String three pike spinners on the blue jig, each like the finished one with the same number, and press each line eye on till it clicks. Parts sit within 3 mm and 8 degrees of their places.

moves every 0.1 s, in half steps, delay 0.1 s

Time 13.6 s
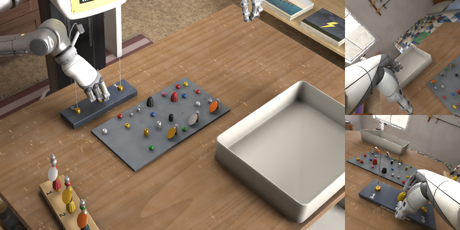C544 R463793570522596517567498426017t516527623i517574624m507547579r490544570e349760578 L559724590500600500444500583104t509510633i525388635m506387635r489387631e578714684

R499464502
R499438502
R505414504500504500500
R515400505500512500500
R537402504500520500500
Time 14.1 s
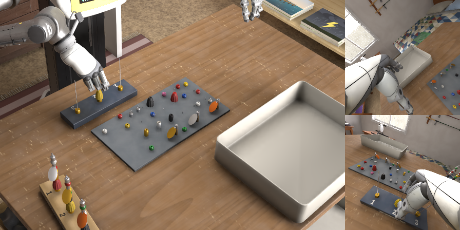C544 R464780570523596517566497425017t516527622i517574624m507547580r490543571e351754577 L559724590500600500444500583104t509510633i525388635m506387635r489387631e578714684

R562416504499528502500
R581442504499534502500
R595470507498536499500
R595504507498538499500
R589536507498538499500
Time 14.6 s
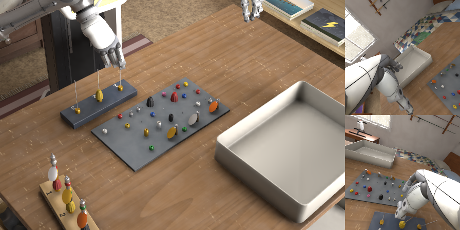C544 R481761570526596510544498410017t516527622i517574624m507547580r490543571e377745566 L559724590500600500444500583104t509510633i525388635m506387635r489387631e578714684

R577566505498538499500
R562588504498538499500
R543600504498534499500e568522500
R524600504500528500500e547526503
R509584503500518500500e527532503
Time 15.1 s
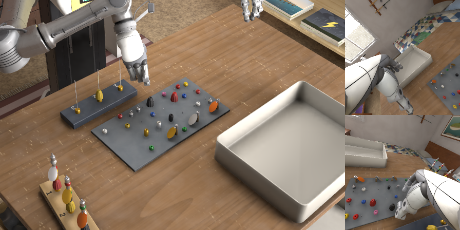C544 R500781570528596500508498400017t516527622i517574624m507547580r490543571e406751563 L559724590500600500444500583104t509510633i525388635m506387635r489387631e578715684

R503562503
R499538502
hold
R499506502
R499502502
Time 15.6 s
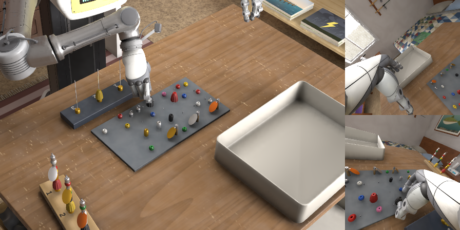C544 R501793570528596499503498400017t516527622i517574624m507547580r490543571e407755563 L559724590500600500444500583104t509510633i525388635m506387635r489387631e578715684

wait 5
R497502501
hold
hold
R499500502
R499502502
R501510503
R501518503
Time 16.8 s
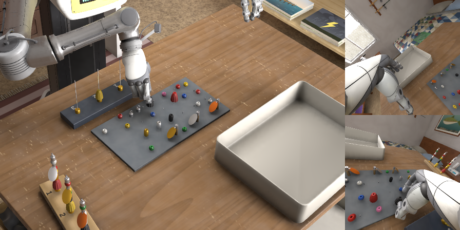C544 R501793570528596499503498400017t516527622i517574624m507547580r490543571e407756564 L559724590500600500444500583104t509510633i525388635m506387635r489387631e578715684

R502528501
R502534501
R499526502
R499512502
R497504501
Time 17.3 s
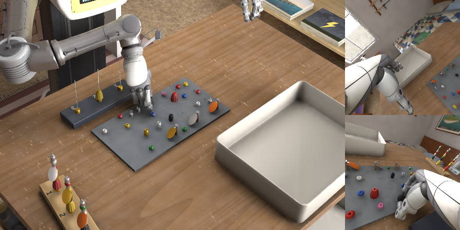C544 R502799570527596499503498400017t516527622i517574624m507547580r490543571e407759564 L559724590500600500444500583104t509510633i525388635m506387635r489387631e578715684

hold
R499502502
R499502502
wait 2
Rt501504500i501496500
Rt501505500i501495500
Rt501505500i501495500
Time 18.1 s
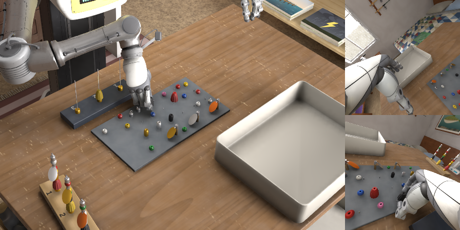C544 R502800570528596499503498400013t516530623i518571624m507547580r490543571e407759564 L559724590500600500444500583104t509510633i525388635m506387635r489387631e578715684

Rt501506500i500495500
Rt501505500i500495500
Rt501506500i500495500
Rt500502499i500498499
Rt500503499i500497498m500500498r500500498
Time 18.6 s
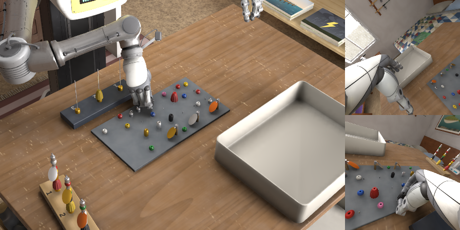C544 R502800570528596499503498400006t517535623i518567625m507547580r490543571e407759564 L559724590500600500444500583104t509510633i525388635m506387635r489387631e578715684

R499498502m500500497r500500497
R499488502t500504499i501495498m500500496r500500497
R497470501m500500497r500500497
R496450501500496500500
R486428497500488500500m500501498r500501498
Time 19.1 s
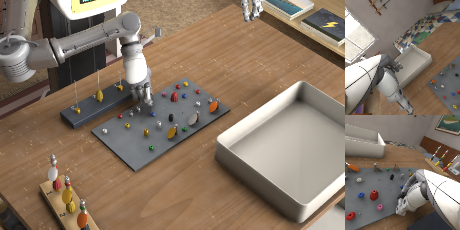C544 R502795570528596499503498400006t517535623i518566624m507547576r490544567e407757564 L559724590500600500444500583104t509510633i525388635m506387635r489387631e578715684

R473414493500478500500
R455410489500472500500e433454498
R439416486500468500500
R426428481500466500500
R419440479500464500500
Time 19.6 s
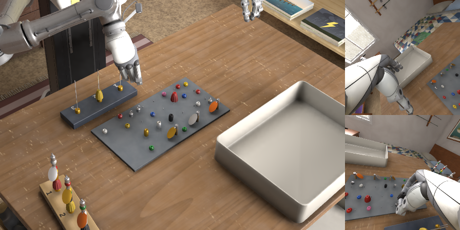C544 R491773567527596505526497404006t517535623i518566624m507548574r490545566e392746563 L559724590500600500444500583104t509510633i525388635m506387635r489387631e578714685

R411452476500464500500
R407462475503464499500
R403474474503466499500
R400484472500468500500
R403492474500474500500
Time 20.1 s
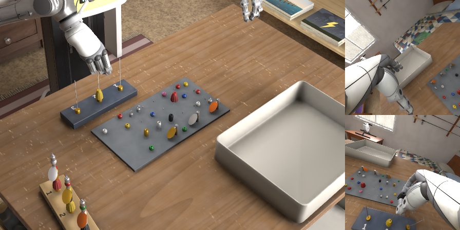C544 R466761561524596513556497417006t517535623i518566624m507548574r490545566e359740573 L559724590500600500444500583104t509510633i525388635m506387635r489387631e578714684

R416502480502480501500
R437512485502488501500
R463520492
R482520496
R494512500
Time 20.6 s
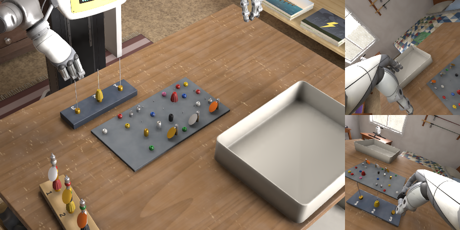C544 R449764556522596516566497425006t517535623i518566624m507548574r490545566e338737587 L559724590500600500444500583104t509510633i525388635m506387635r489387631e578715684

hold
hold
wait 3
R503502505
hold
hold
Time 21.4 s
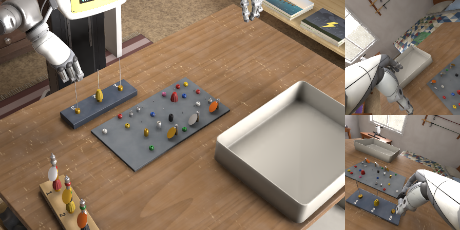C544 R449764556522596517566498425006t517535623i518566624m507548574r490545566e338737587 L559724590500600500444500583104t509510633i525388635m506387635r489387631e578715684

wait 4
R499502502
R499504502
R499506502
R499508502
R501510503
R501510504
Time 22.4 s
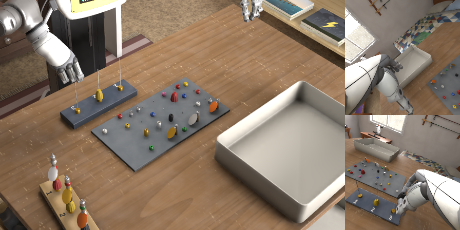C544 R448765556522596517566498425006t517535623i518566624m507548574r490545566e338737587 L559724590500600500444500583104t509510633i525388635m506387635r489387631e578715684

hold
hold
R499502502
hold
hold
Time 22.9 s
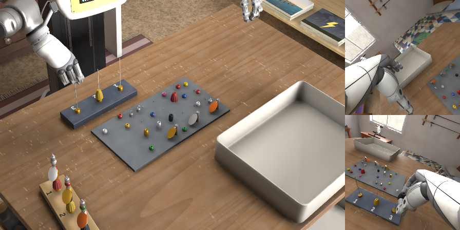C544 R448767556522596517566498425006t517535623i518566624m507548574r490545566e337737587 L559724590500600500444500583104t509510633i525388635m506387635r489387631e578715684

hold
R501514504
R501532504t500505498i500497499m500500499
R499556504
R499574502
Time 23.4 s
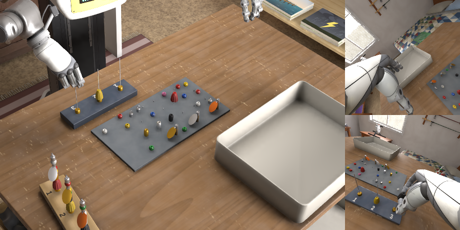C544 R449771556522596517566498425006t517536622i518567624m507548574r490545566e337738587 L559724590500600500444500583104t509510633i525388635m506387635r489387631e578715684

R499578502
R501572504
R501560504t500504499i501496499
R501548503
R499532502
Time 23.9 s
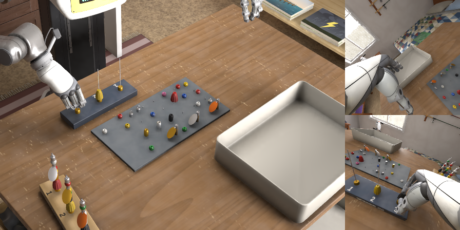C544 R449791556522596517566498425006t517536622i518567624m507548573r490545566e336746587 L559724590500600500444500583104t509510633i525388635m506387635r489387631e578715684

R499518502
hold
hold
hold
Rt500502499i500498499
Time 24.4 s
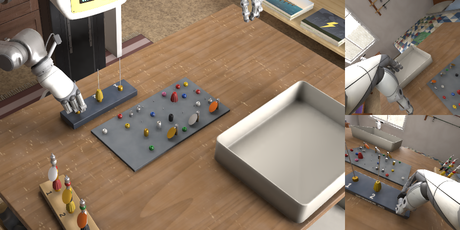C544 R448793556522596517566498425006t517536622i519567624m507548573r490545566e336746587 L559724590500600500444500583104t509510633i525388635m506387635r489387631e578715684

Rt500501500i500499500
Rt500499500i500501500
Rt500499500
R501502504t500499500i500501500
Rt500498500i500501500
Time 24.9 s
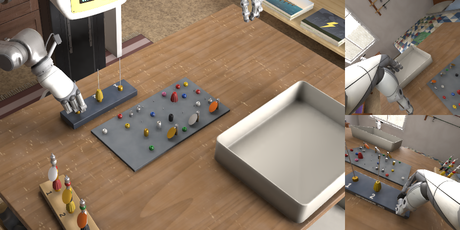C544 R448793556522596517566498425008t517535622i518569625m507548573r490545566e336746587 L559724590500600500444500583104t509510633i525388635m506387635r489387631e578715684

Rt499495500i499505500
R499500502t499493500i499506499m500499503r500499503
Rm500499505r500499504
Ri500502499m500500505r500499504
Rm500500504r500500503
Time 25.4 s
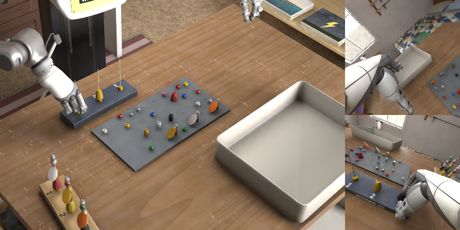C544 R448793556522596517566498425017t516528622i517575624m507547577r490544569e336746588 L559724590500600500444500583104t509510633i525388635m506387635r489387631e578715684

hold
R501496503
R501488503
R501470503
R499446502
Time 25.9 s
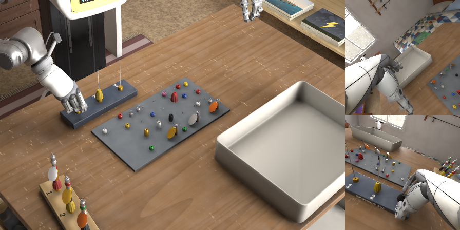C544 R448790556522596517566498425017t516527622i518575623m507547580r490544571e336745587 L559724590500600500444500583104t509510633i525388635m506387635r489387631e578715684

R503424503
R508408507
R524404510500502500500
R545414515500506500500
R567432521500508500500
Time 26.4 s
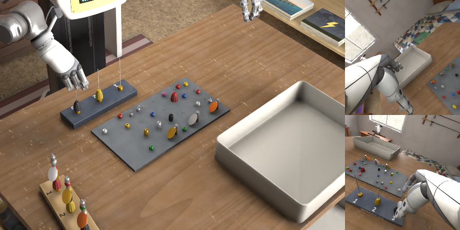C544 R452769557523596516565497424017t516527622i518575623m507547580r490544571e339740585 L559724590500600500444500583104t509510633i525388635m506387635r489387631e578715684

R584452526500508500500
R595470530500508500500
R601486532498510499500
R601502532498510499500
R601514532498510499500
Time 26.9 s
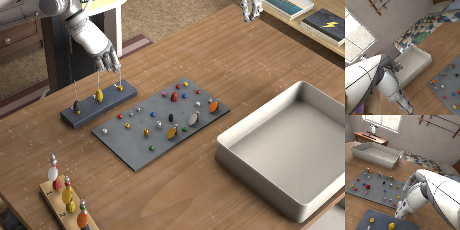C544 R476760564524596515558498419017t516527622i518575623m507547580r490544571e364741570 L559724590500600500444500583104t509510633i525388635m506387635r489387631e578714684

R599524532498510499500
R595532530500510500500
R592542529500510500500
R589552530498508499500
R581562528498508499500
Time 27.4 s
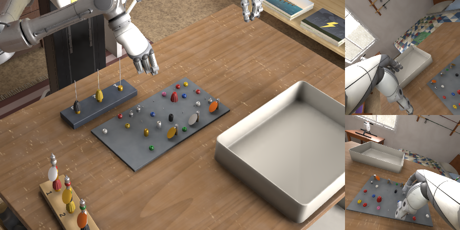C544 R505769572524596512550498414017t516527622i518575623m507547580r490544571e399745563 L559724590500600500444500583104t509510633i525388635m506387635r489387631e578714684

R573572523499508497500
R559576518499508497500
R542578514501506498500
R523570508
R507554504
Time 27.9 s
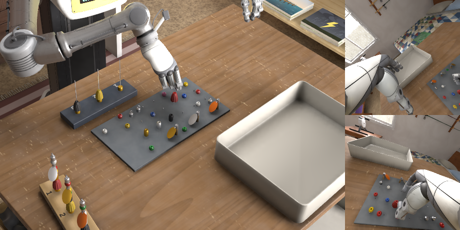C544 R519787576525596511545498411017t516527622i518575623m507547580r490544571e413752564 L559724590500600500444500583104t509510633i525388635m506387635r489387631e578714684

R501534503498500499500
R499516502
hold
R497502501
hold
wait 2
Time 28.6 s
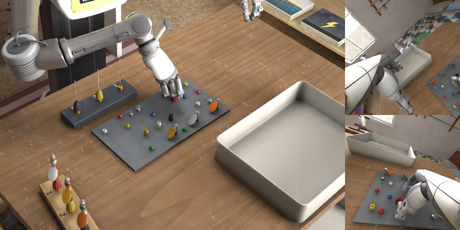C544 R520793576526596510545497411018t516527622i518575623m507547580r490544571e413757564 L559724590500600500444500583104t509510633i525388635m506387635r489387631e578714685

hold
hold
R498502499
hold
R497500501
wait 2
R499510502
R501520503
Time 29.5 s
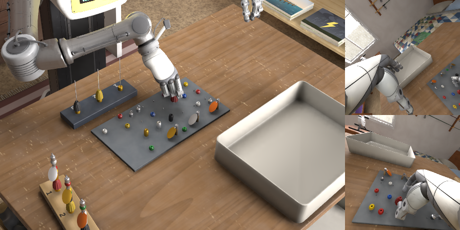C544 R520793576526596510545497411018t516527622i518575623m507547580r490544571e413757564 L559724590500600500444500583104t509510633i525388635m506387635r489387631e578714684

R501530503
R501532503
R499524502
R499514502
hold
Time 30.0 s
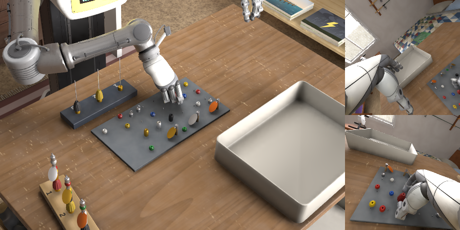C544 R520800576526596510545497411018t516527622i518575623m507547580r490544571e413760565 L559724590500600500444500583104t509510633i525388635m506387635r489387631e578714684

hold
hold
Rt501504500i500497500
Rt501505500i500495500
Rt501505500
Rt501505500i501495500
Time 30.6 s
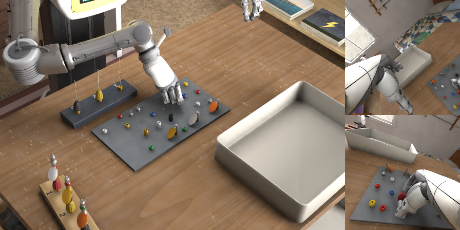C544 R520800576526596510545497411011t517532622i518571623m507547580r490544571e413761565 L559724590500600500444500583104t509510633i525388635m506387635r489387631e578714684

Rt501505500i501495500
Rt501505500
Rt500502500i500498500
Rt500502499i500498499m500500499r500500499
R497498501t500502499m500500497r500500497
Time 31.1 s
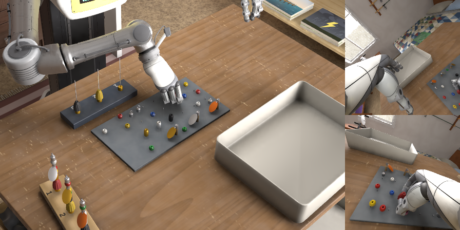C544 R520800576526596510545497411006t517535623i518568624m507547580r490544571e413761565 L559724590500600500444500583104t509510633i525388635m506387635r489387631e578714684

R497490501t500504499i500496499m500500496
R495476503r500500497
R486462504m500500497r500501497
R468448506500496500500
R448436510500490500500e454468493
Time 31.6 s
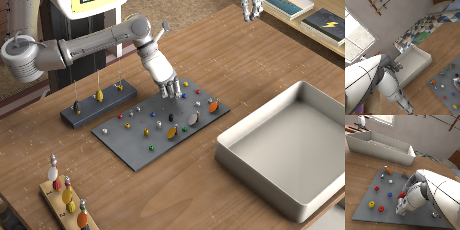C544 R518794577526596510545497411005t517536622i518567624m507547575r490544566e412758564 L559724590500600500444500583104t509510633i525388635m506387635r489387631e578714684

R433432511500486500500
R425434510502484501500
R422434512502482501500
R421438513502482501500
R421442513500482500500
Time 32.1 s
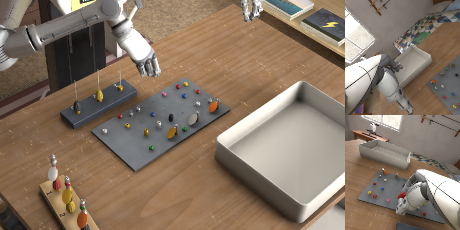C544 R500775580524596513557497418005t517536622i518567624m507547574r490545566e395748563 L559724590500600500444500583104t509510633i525388635m506387635r489387631e578714685

R422446512500484500500
R427454511501486503500
R437466510
R454482510502496501500
R472500507
